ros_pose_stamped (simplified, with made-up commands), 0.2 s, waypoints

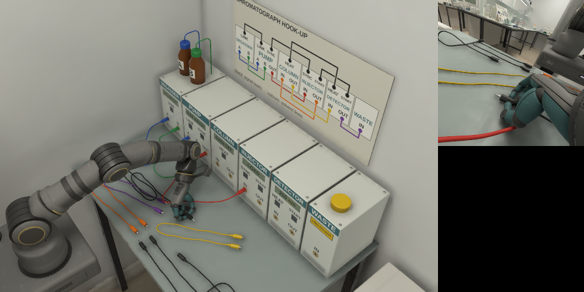R 480 -106 -1, 6 -47 -88, -99 -13 0, 3, tips 15 27 90, 15 49 92, 6 36 61. Base. Camera 21 -898 1163, 44 59 -68, 79 -61 -1
pose: {position: {x: 0.4797, y: -0.1063, z: -0.0013}, orientation: {x: 0.728, y: -0.642, z: 0.183, w: 0.159}}
gripper: {position: 0.0027}
thumb: {thumb_x: 0.0149, thumb_y: 0.0272, thumb_z: 0.0902}
index: {index_x: 0.0152, index_y: 0.0486, index_z: 0.0916}
middle: {middle_x: 0.0056, middle_y: 0.0364, middle_z: 0.0605}
base: {forward: 0.0000, left: 0.0000, turn_left: 0.000}

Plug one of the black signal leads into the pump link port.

pose: {position: {x: 0.4793, y: -0.1067, z: 0.0083}, orientation: {x: 0.727, y: -0.642, z: 0.183, w: 0.160}}
gripper: {position: 0.0000}
thumb: {thumb_x: 0.0149, thumb_y: 0.0302, thumb_z: 0.0892}
index: {index_x: 0.0162, index_y: 0.0446, index_z: 0.0906}
middle: {middle_x: 0.0056, middle_y: 0.0364, middle_z: 0.0575}
base: {forward: 0.0000, left: 0.0001, turn_left: 0.000}
